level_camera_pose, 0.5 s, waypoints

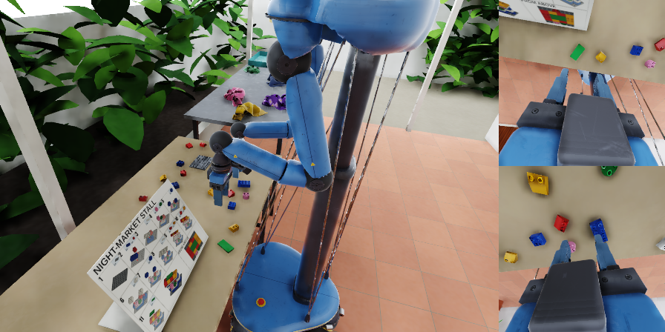R -19 792 1143, 0 100 -1, 25 1 97, 48. L -68 663 795, 0 100 0, 28 0 96, 50. Base. Camera 898, 3 55 83, 100 -5 0
R495698536500600499525501597048 L483666449500600500528500596050 B500500500

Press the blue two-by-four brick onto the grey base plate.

R504707544500600500501500600048
